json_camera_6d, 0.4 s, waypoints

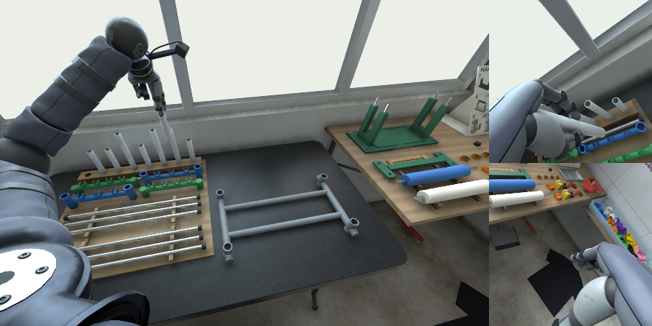R 540 184 205, 0 73 68, 81 -39 43, 96, tips 15 -12 123, 21 106 124, 4 106 125, -13 107 122, -28 104 102. L -248 -158 603, -1 77 64, 32 61 -72, 13, tips 16 -32 124, 24 -60 125, 7 -61 125, -10 -42 56, -22 -42 51. Base. Head 26 43. Camera 618, 0 -73 -68
{"right": {"position": [0.540, 0.184, 0.205], "rotation": [-0.581, -0.555, 0.596, 0.814, -0.394, 0.426], "gripper": 0.096, "thumb": [0.015, -0.012, 0.123], "index": [0.021, 0.106, 0.124], "middle": [0.004, 0.106, 0.125], "ring": [-0.013, 0.107, 0.122], "little": [-0.028, 0.104, 0.102]}, "left": {"position": [-0.248, -0.158, 0.603], "rotation": [0.947, -0.201, 0.251, 0.322, 0.610, -0.724], "gripper": 0.013, "thumb": [0.016, -0.032, 0.124], "index": [0.024, -0.060, 0.125], "middle": [0.007, -0.061, 0.125], "ring": [-0.010, -0.042, 0.056], "little": [-0.022, -0.042, 0.051]}, "base": [0.000, 0.000, 0.000], "head": [0.449, 0.751]}

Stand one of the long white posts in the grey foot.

{"right": {"position": [0.540, 0.184, 0.206], "rotation": [-0.581, -0.555, 0.595, 0.814, -0.394, 0.427], "gripper": 0.096, "thumb": [0.015, -0.012, 0.123], "index": [0.021, 0.106, 0.124], "middle": [0.004, 0.106, 0.125], "ring": [-0.013, 0.107, 0.122], "little": [-0.028, 0.104, 0.102]}, "left": {"position": [-0.105, -0.146, 0.611], "rotation": [0.999, -0.013, 0.047, 0.045, 0.645, -0.763], "gripper": 0.000, "thumb": [0.015, -0.040, 0.122], "index": [0.023, -0.058, 0.123], "middle": [0.006, -0.058, 0.123], "ring": [-0.010, -0.043, 0.056], "little": [-0.022, -0.042, 0.051]}, "base": [0.000, 0.000, 0.000], "head": [0.449, 0.751]}
